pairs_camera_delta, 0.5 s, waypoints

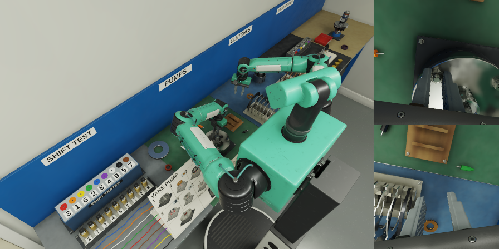R 328 -205 1553, 2 64 77, -92 -29 26, 32. L 181 34 1523, 1 64 77, 69 55 -47, 16. Base. Camera 1273, -2 -64 -77

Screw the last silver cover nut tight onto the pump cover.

R: position x=+0 y=+0 z=+0 rotation rx=+0.1 ry=+0.5 rz=+0.7 | L: position x=+2 y=-1 z=+0 rotation rx=+0.6 ry=+42.0 rz=+49.8 grip=-16 | base forward=+0 left=+0 turn_left=+0.0
